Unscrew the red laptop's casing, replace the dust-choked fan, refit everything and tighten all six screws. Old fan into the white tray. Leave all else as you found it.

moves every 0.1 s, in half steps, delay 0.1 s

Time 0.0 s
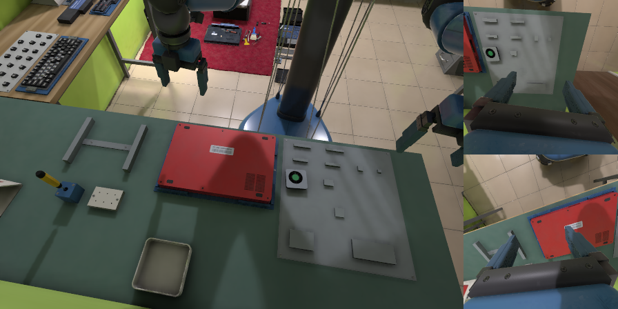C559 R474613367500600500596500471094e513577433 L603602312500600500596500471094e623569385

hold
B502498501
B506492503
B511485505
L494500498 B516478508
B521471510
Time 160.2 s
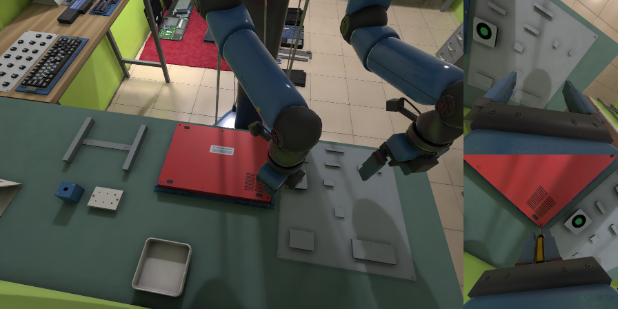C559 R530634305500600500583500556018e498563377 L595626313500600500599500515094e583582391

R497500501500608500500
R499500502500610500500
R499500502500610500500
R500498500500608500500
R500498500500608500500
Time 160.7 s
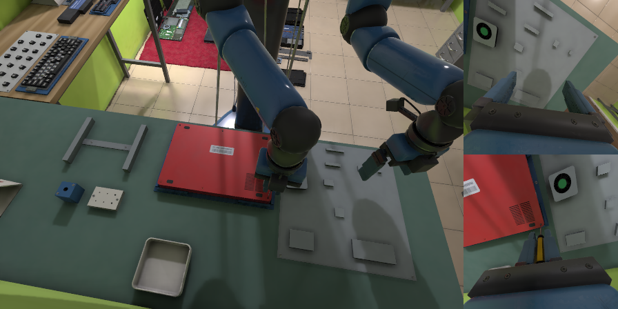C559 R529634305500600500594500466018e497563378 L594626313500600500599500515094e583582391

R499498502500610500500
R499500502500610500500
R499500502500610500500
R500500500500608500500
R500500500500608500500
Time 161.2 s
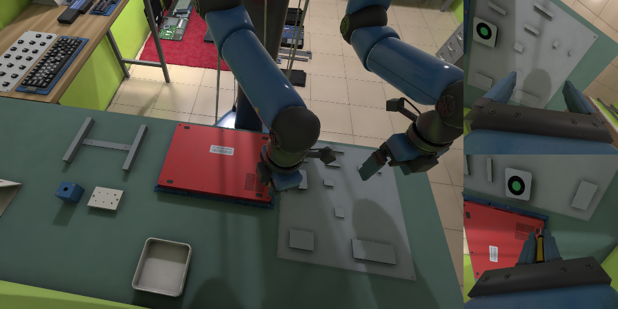C559 R529634306500600500518500402018e497563378 L594626313500600500599500515094e583582391

R500500500499610502500
R499500502499610502500
R501500503500602500500
R501504503500562500500
R500506500500514500500
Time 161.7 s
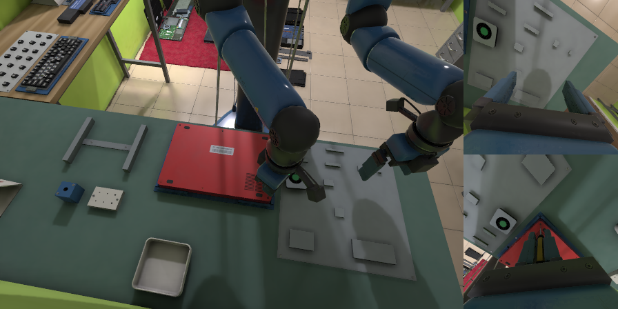C559 R529635306500600500422500437018e497564378 L595626313500600500599500515094e583582391

R500504500500458500500
R498504499498412499500
R498504499498392499500
R501504498500388500500
R501504498500388500500
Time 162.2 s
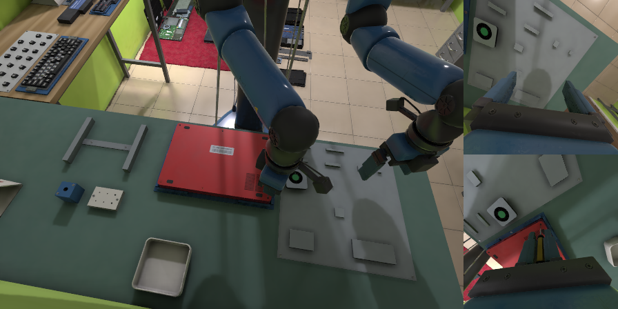C559 R529635306500600500462500408018e497564378 L594626313500600500599500515094e583582391

R500504500500388500500
R500504500500390500500
R500504500500390500500
R500504500500388500500
R500504500500388500500
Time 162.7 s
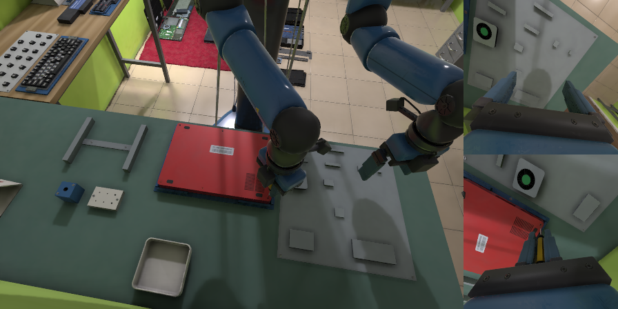C559 R529635305500600500561500421018e497563378 L595626313500600500599500515094e583582391

R500504500500390500500
R500504500500388500500
R500504500500388500500
R500504500500388500500
R500504500500388500500
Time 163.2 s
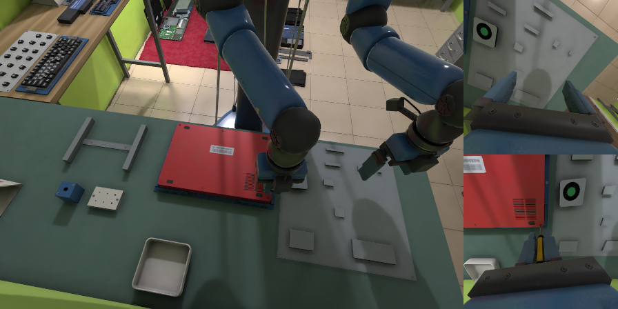C559 R530635305500600500599500513018e498563377 L594626313500600500599500515094e583582391

R499504502500390500500
R499504502500390500500
R499504502500388500500
R499504502500388500500
R499504502500388500500
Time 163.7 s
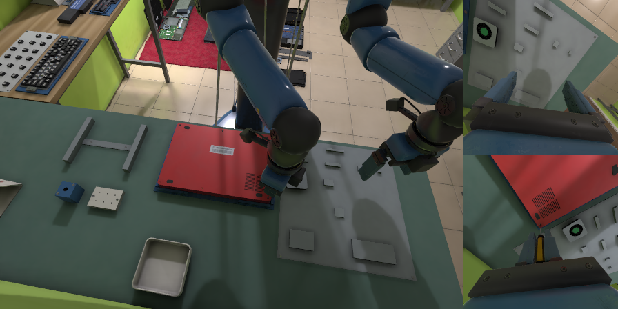C559 R530635306500600500529500596018e498563377 L594626313500600500599500515094e583582391

R499504502500388500500
R499504502500388500500
R499504502500390500500
R499504502498390499500
R499504502498388499500
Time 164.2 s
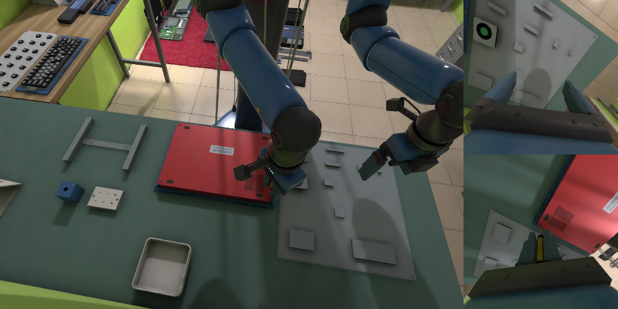C559 R530635306500600500432500573018e497563378 L594626313500600500599500515094e583582391

R497504501500388500500
R498504499500388500500
R498504499500396500500
R500504500500436500500
R500504500500478500500
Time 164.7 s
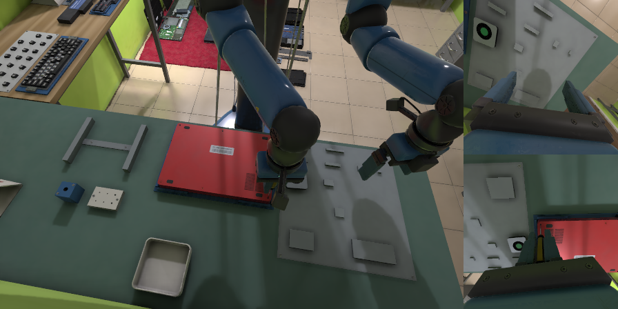C559 R529635306500600500401500485018e497563378 L594626313500600500599500515094e583582391

hold
hold
R500498500
R500494500500506500500
R500494500500544500500
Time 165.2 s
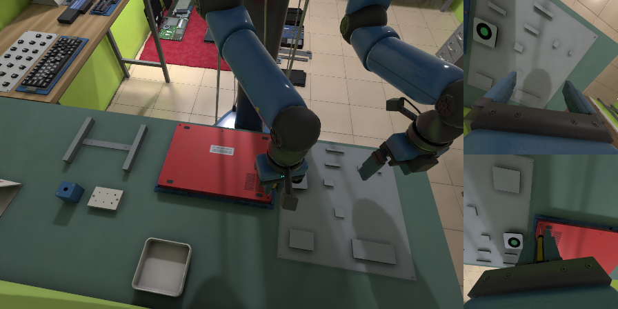C559 R529635306500600500402500482018e497564378 L594626313500600500599500515094e583582391

R500498500500586500500
R499500502500606500500
R500498500500610500500
R500498500500608500500
R500500500500608500500
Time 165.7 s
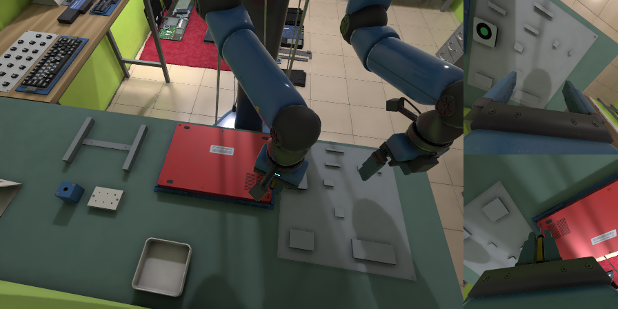C559 R529634306500600500422500562018e497564378 L594626313500600500599500515094e583582391

R500500500500610500500
R500500500500610500500
R501498498500608500500
R501498498500608500500
R500498500500610500500
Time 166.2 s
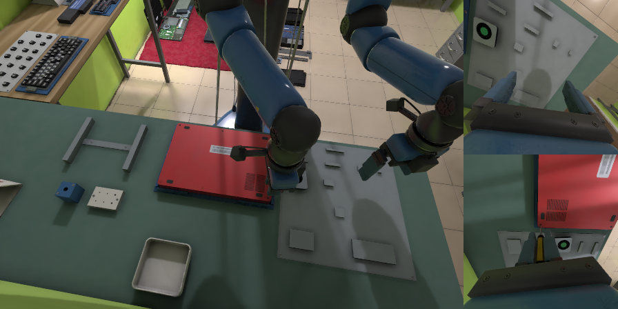C559 R530634305500600500514500599018e497563378 L594626313500600500599500515094e583582391

R499500502500610500500
R500500500500608500500
R500500500500608500500
R500498500500610500500
R499500502500610500500
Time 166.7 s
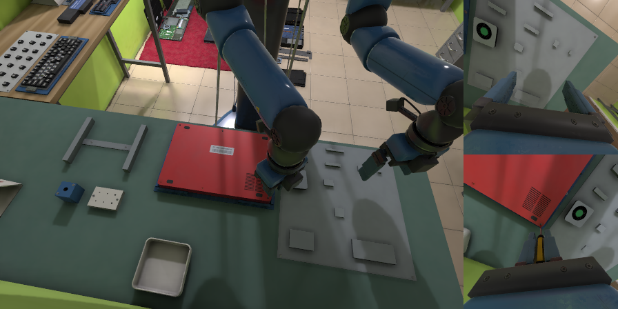C559 R530634305500600500588500548018e497563378 L594626313500600500599500515094e583582391

R498500499500608500500
R498498499500608500500
R500498500500610500500
R499500502500610500500
R499500502500608500500
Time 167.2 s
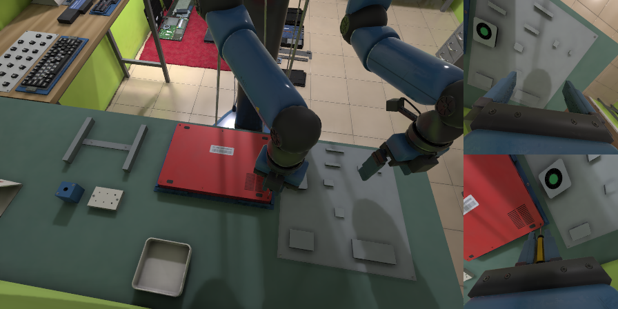C559 R529634305500600500579500439018e497563378 L594626313500600500599500515094e583582391

R499500502500610500500
R499498502500610500500
R499498502500608500500
R500500500500608500500
R500500500500610500500
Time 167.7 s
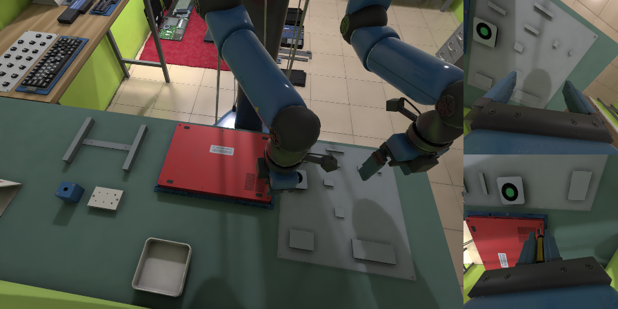C559 R529634306500600500498500400018e497563378 L594626313500600500599500515094e583582391

R500500500500610500500
R501502503499602502500
R501504503499562502500
R500506500500514500500
R500504500500458500500
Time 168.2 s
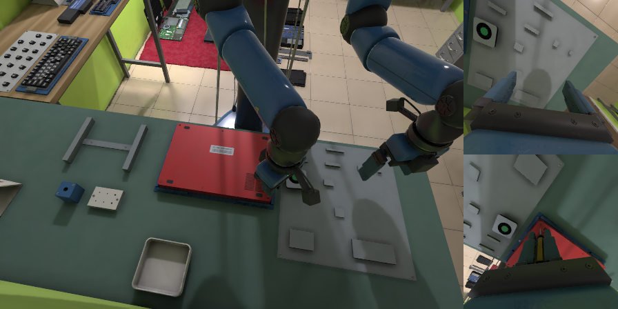C559 R529635306500600500420500439018e497563378 L594626313500600500599500515094e583582391

R500504500498412499500
R498504499500392500500
R498504499501388498500
R500504500501388498500
R500504500500388500500
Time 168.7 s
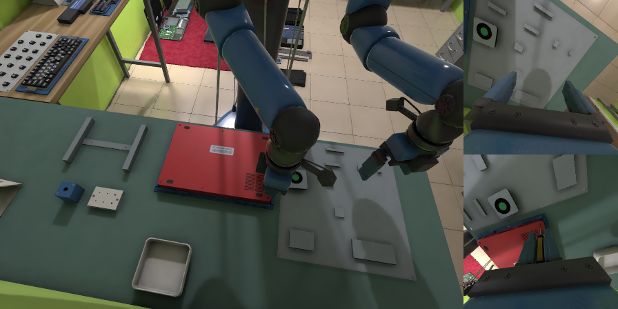C559 R529635306500600500493500400018e497563378 L594626313500600500599500515094e583582391

R500504500500388500500
R500504500500390500500
R500504500500390500500
R500504500500388500500
R500504500500388500500
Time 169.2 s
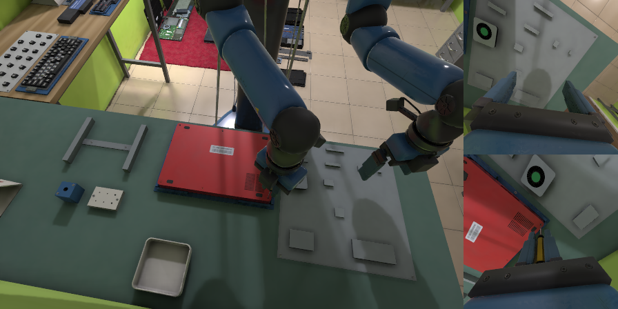C559 R529635305500600500582500443018e497563377 L595626313500600500599500515094e583582391

R500504500500388500500
R500504500500388500500
R499504502500388500500
R499504502500388500500
R499504502500388500500
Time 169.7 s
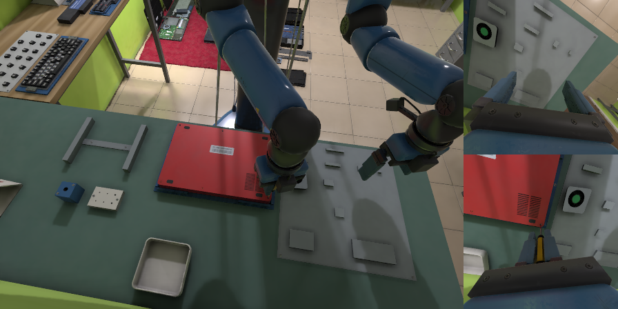C559 R530635305500600500590500543018e497563378 L595626313500600500599500515094e583582391

R499504502500388500500
R499504502500390500500
R499504502500390500500
R499504502499388502500
R499504502499388502500
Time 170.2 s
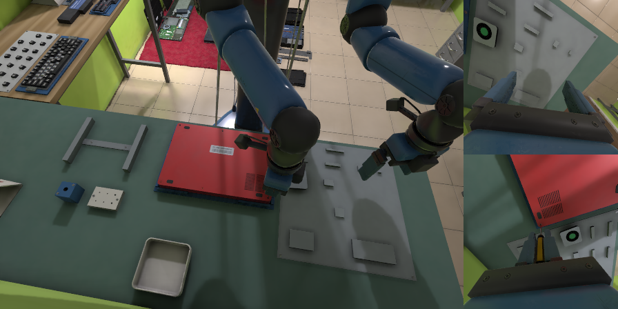C559 R530635306501600500520500598018e497563378 L594626313500600500599500515094e583582391

R499504502500388500500
R497504501500388500500
R497504501500388500500
R497504501500388500500
R497504501500390500500
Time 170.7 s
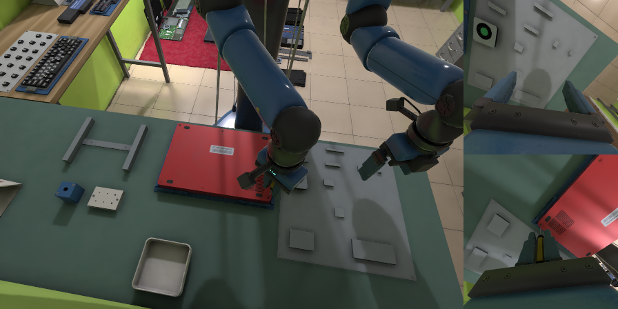C559 R530635306500600500424500566018e497563378 L594626313500600500599500515094e583582391

R497504501500388500500
R497504501500396500500
R497504501500434500500
hold
hold
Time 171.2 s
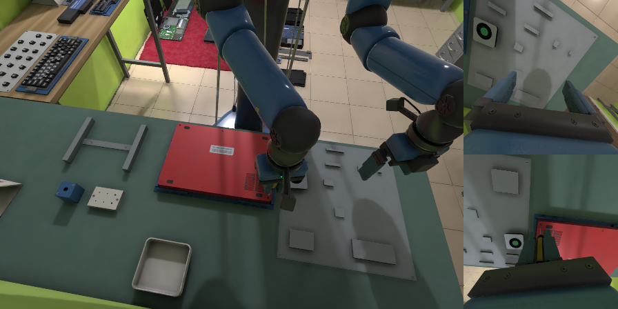C559 R529635306500600500402500481018e497563378 L595626313500600500599500515094e583582391

hold
R500498500
R500494500500506500500
R500494500500544500500
R500498500500586500500
R500500500500606500500
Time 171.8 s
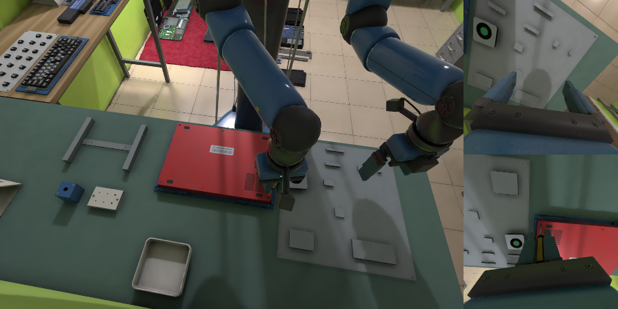C559 R529634306500600500400500496018e497564378 L594626313500600500599500515094e583582390

R500498500500610500500
R500498500499608502500
R500500500499608502500
R502500501500610500500
R502498501500610500500
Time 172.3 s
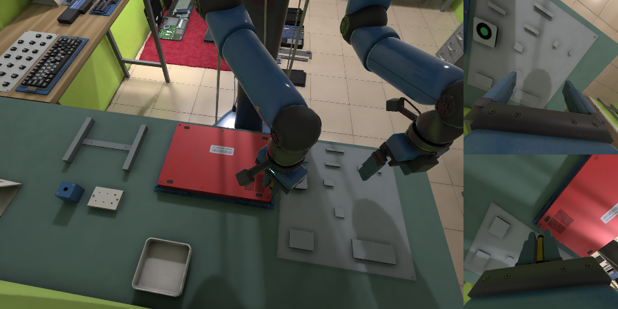C559 R530634306500600500453500588018e497564378 L594626313500600500599500515094e583582391

R500498500500608500500
R498500499500608500500
R498500499500610500500
R501498498500610500500
R501498498500608500500
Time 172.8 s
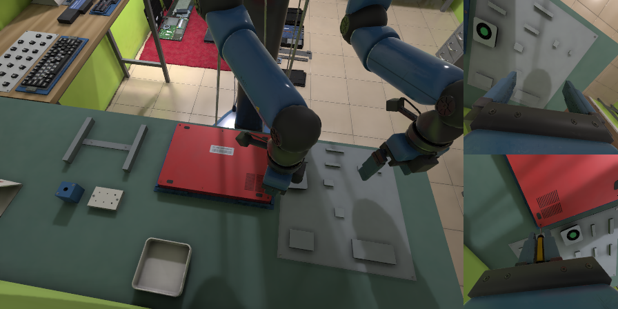C559 R529634306500600500544500590018e497563378 L594626313500600500599500515094e583582391

R500500500500608500500
R499500502500610500500
R497500501500610500500
R497500501500608500500
R500498500500610500500
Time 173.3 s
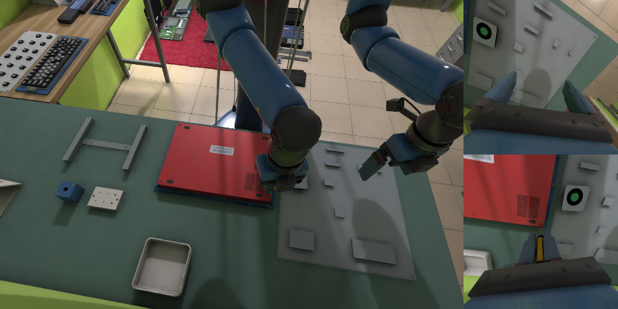C559 R529634305500600500600500497018e497563378 L595626313500600500599500515094e583582391

R500498500500610500500
R499500502500608500500
R499500502500608500500
R499498502500610500500
R500498500500610500500
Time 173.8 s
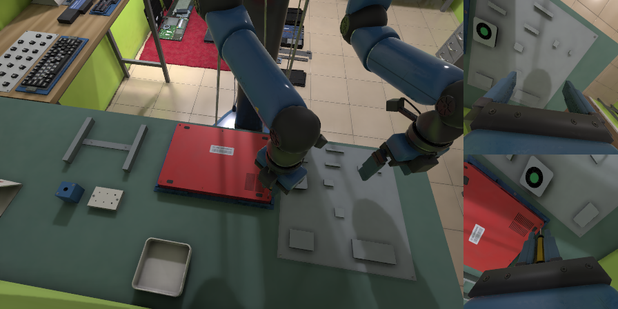C559 R529634306500600500548500412018e497563378 L595626313500600500599500515094e583582391

R500500500500608500500
R500500500500608500500
R499500502500610500500
R499500502499610502500
R501502503499602502500
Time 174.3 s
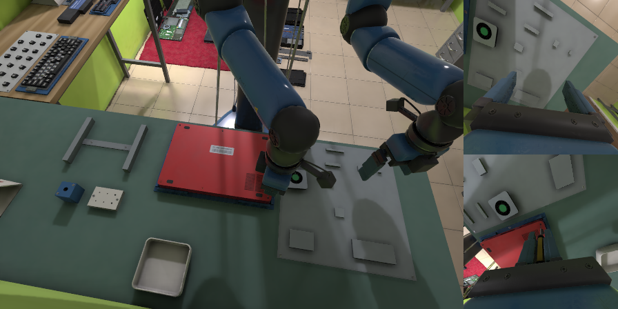C559 R529634306500600500448500415018e497564378 L595626313500600500599500515094e583582391

R502504501500562500500
R500506500500514500500
R500504500500456500500
R500504500500412500500
R498504499500394500500
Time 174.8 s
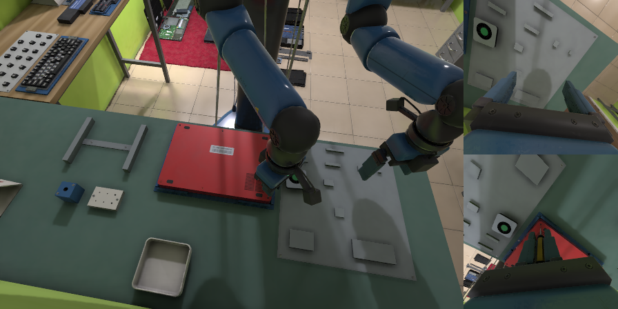C559 R529635306500600500436500423018e497563378 L594626313500600500599500515094e583582391

R498504499500390500500
R500504500501388498500
R500504500500388500500
R500504500500388500500
R500504500501388498500
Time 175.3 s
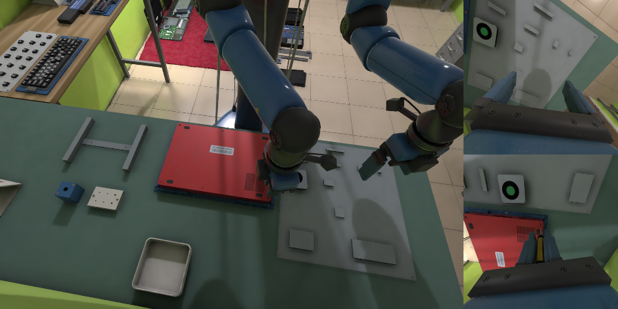C559 R529635305500600500534500406018e498563377 L594626313500600500599500515094e583582391

R500504500501390498500
R500504500500388500500
R500504500500388500500
R499504502500388500500
R499504502500388500500
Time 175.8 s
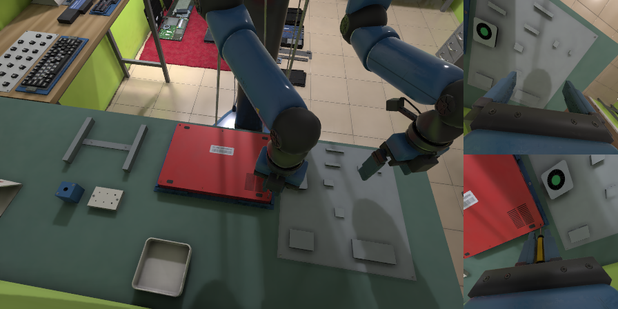C559 R529635305500600500596500472018e498563377 L594626313500600500599500515094e583582391

R499504502500388500500
R499504502500390500500
R499504502500390500500
R499504502500388500500
R499504502500388500500
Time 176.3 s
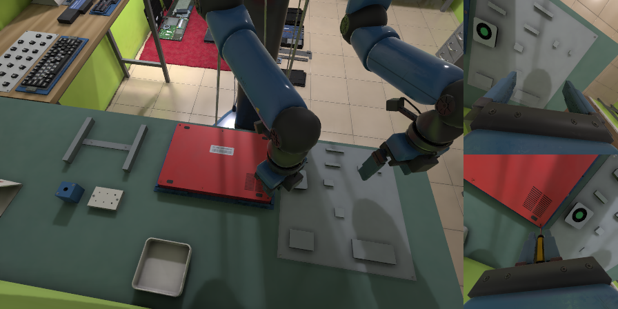C559 R530635305500600500573500568018e497563377 L595626313500600500599500515094e583582391

R499504502500388500500
R499504502500388500500
R499504502500388500500
R499504502500390500500
R499504502500390500500
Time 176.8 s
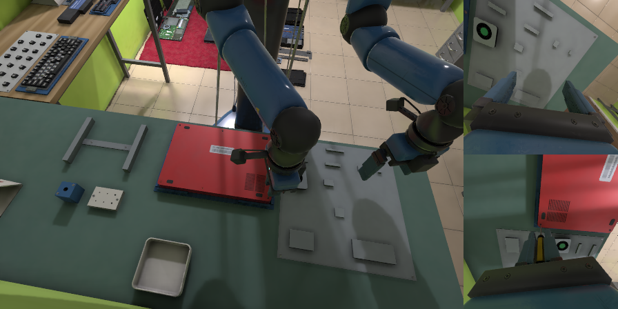C559 R530635306500600500467500594018e498563377 L594626313500600500599500515094e583582391

R499504502500388500500
R497504501500388500500
R497504501498390499500
R497504501498390499500
R497504501500396500500
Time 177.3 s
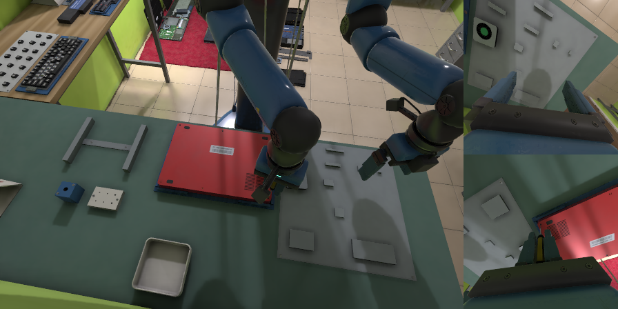C559 R530635306500600500402500520018e497563378 L595626313500600500599500515094e583582391

R497504501500434500500
R499504502500476500500
hold
hold
R500498500
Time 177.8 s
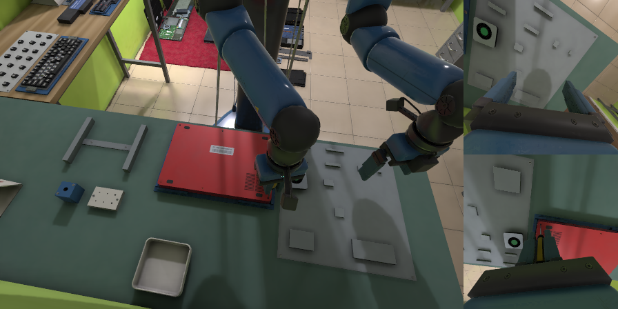C559 R529635306500600500402500481018e497564378 L594626313500600500599500515094e583582391

R500492500
R500488500
R499486502
R499484502
R499482504
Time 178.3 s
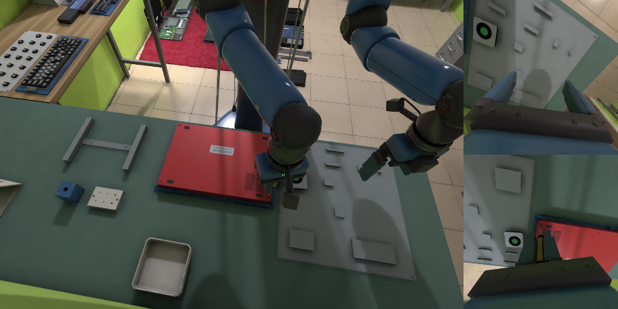C559 R529633306500600500402500480018e497564379 L595626313500600500599500515094e583582390

hold
hold
hold
R500498500
R496498500500504500500
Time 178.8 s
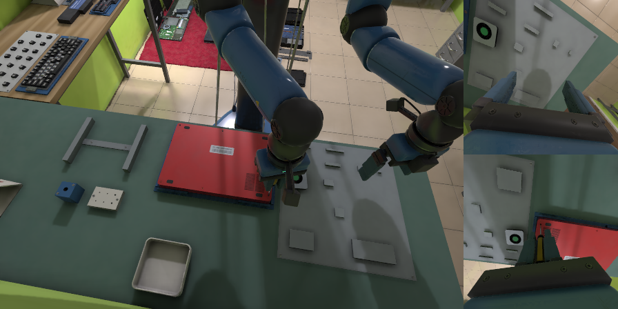C559 R529630306500600500402500480018e497565379 L594626313500600500599500515094e583582391

R473500502500520500500
R447500503500536500500
R419500502500554500500
R402500504500568500500
R395500503500572500500
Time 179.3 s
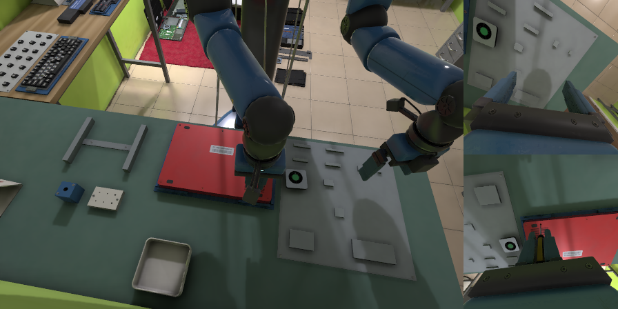C559 R516630306500600500401500514018e491568382 L595626313500600500599500515094e583582391

R393500503502574501500
R396500501502574501500
R395500503501572503500
R395500503499572502500
R395500503500572500500
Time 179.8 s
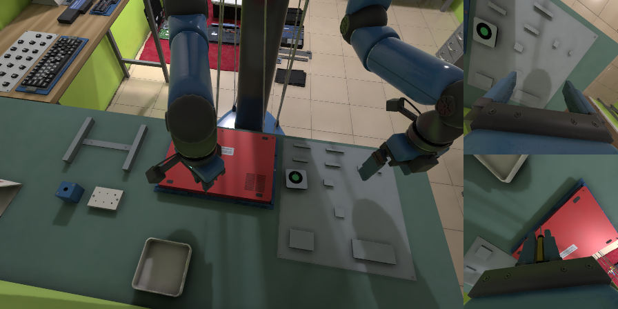C559 R486630307500600500433500575018e479573386 L595626313500600500599500515094e583582391

R395500503502574501500
R396498501501574503500
R395500503499572502500
R395500503499572502500
R395500503500572500500
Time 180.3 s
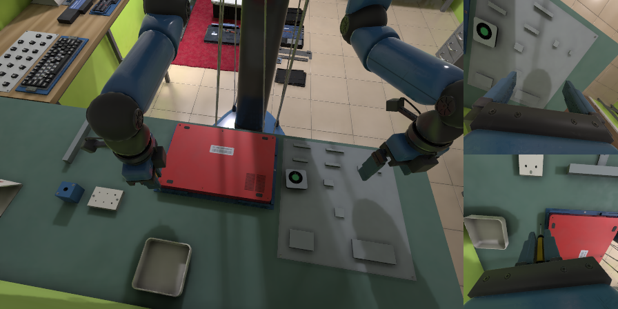C559 R454631308500600500505500600018e466573387 L594626313500600500599500515094e583582391

R396500501500574500500
R395504503501574503500
R398508502501570503500
R415512503500560500500
R436512503500546500500
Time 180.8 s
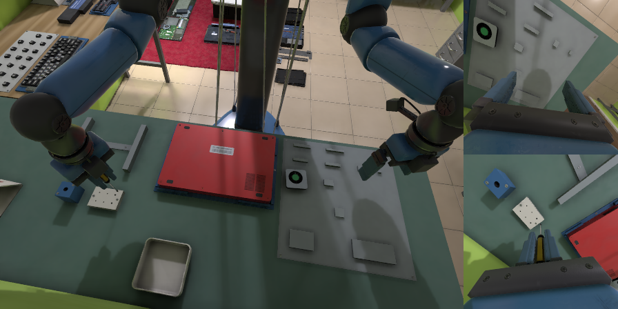C559 R427633308501600500566499575018e454569383 L594626313500600500599500515094e583582391

R465508501499526502500
hold
hold
hold
hold
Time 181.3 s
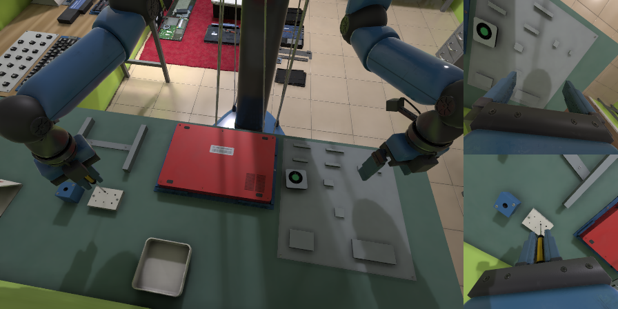C559 R422634308500600500574500567018e452568382 L595626313500600500599500515094e583582391

hold
hold
hold
R499504502
R497510503
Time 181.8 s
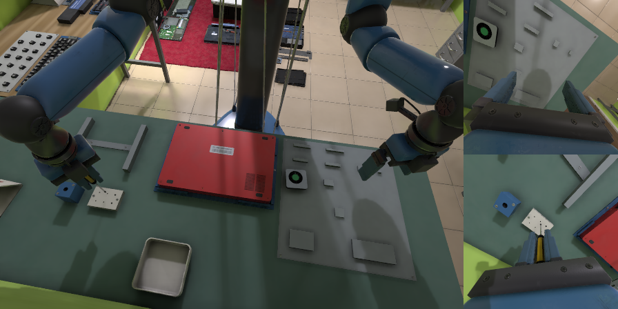C559 R422634309500600500574500567018e452568382 L594626313500600500599500515094e583582391

R497510503
R497508501
R500506500
R500504500
hold
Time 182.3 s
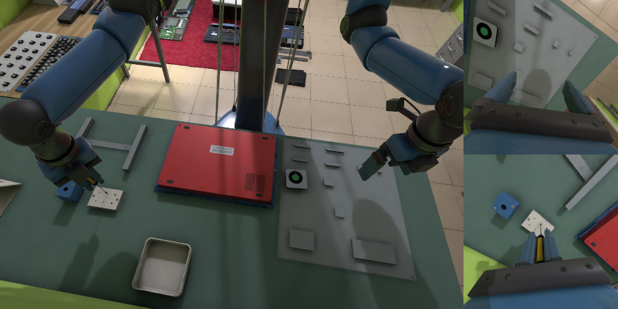C559 R422637309500600500574500567018e452568382 L594626313500600500599500515094e583582391

R500502500
R500502500
R499502502
hold
R500500500
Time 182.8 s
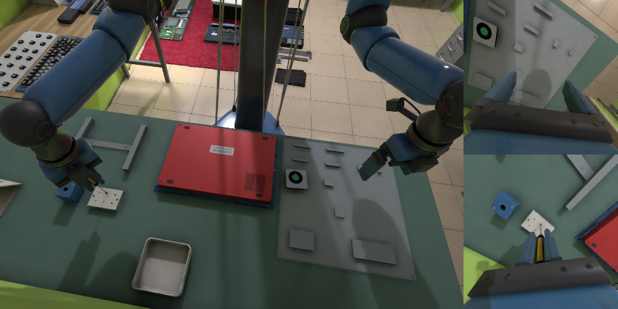C559 R422637309500600500574500567018e452568382 L594626313500600500599500515094e583582391

hold
hold
R500502500
R500504500
R500504500
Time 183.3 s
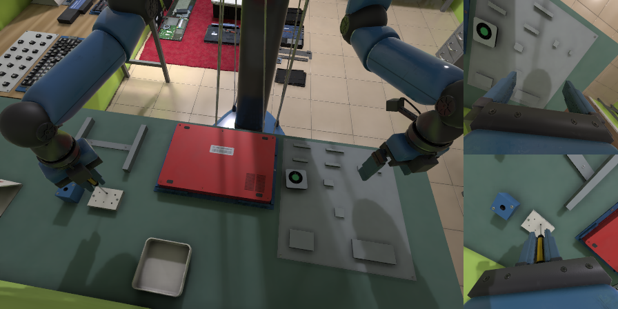C559 R422638309500600500574500567018e452567382 L594626313500600500599500515094e583582391

R500504500
R504502501
R505500504
R507500505
R507498503
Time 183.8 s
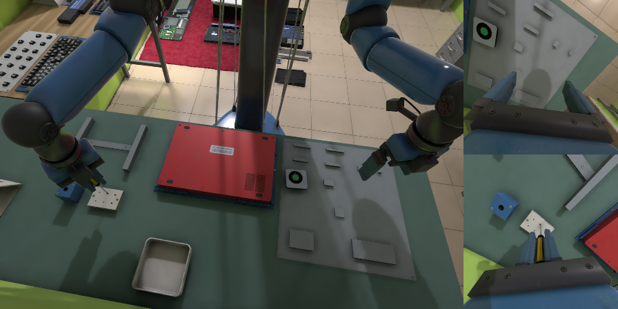C559 R423638309500600500574500567018e452568383 L594626313500600500599500515094e583582391

R507494503
R507488503
R507480503
R506476502
R503484503
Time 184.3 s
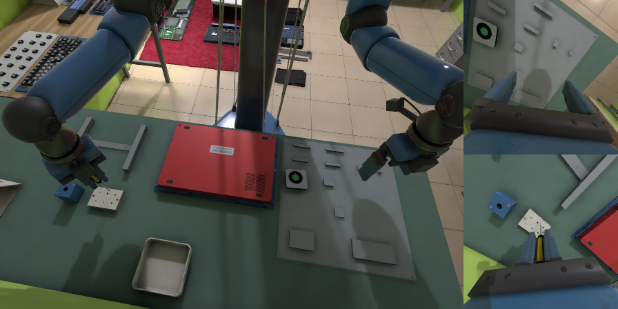C559 R424634310500600500574500567018e454570384 L594626313500600500599500515094e583582391

R502494501
hold
hold
hold
hold
R519480507500524500500
